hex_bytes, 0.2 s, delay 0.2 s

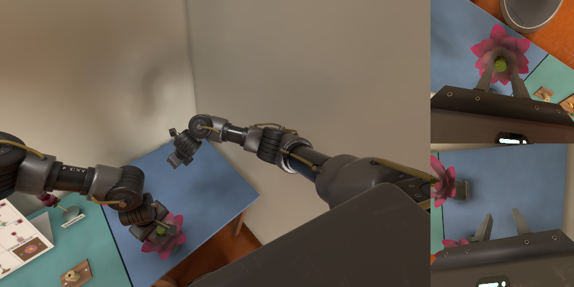R -157 670 460, -32 91 28, 65 0 76, 44. L -198 694 199, 1 100 6, -60 5 -80, 39. Base. Head -24 50. Camera 1636, 0 77 64, 100 0 0

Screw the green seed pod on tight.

80080080080080080099C84D8AA7588C37A3731A53800800800800800
